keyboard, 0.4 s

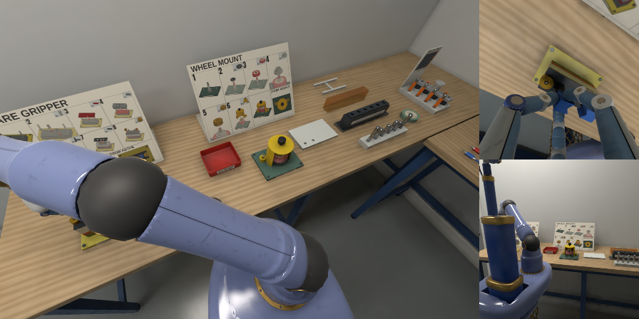R -438 534 219, -2 100 0, 90 1 43, 13, tips 0 -10 142, 14 8 145, -15 8 145. Base. Head -14 54. Camera 666, 0 81 59, 100 0 0

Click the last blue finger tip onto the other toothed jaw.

> a3 f10 s1 z9 thumb 0 -1 2 index -1 0 -1 middle 1 1 -1
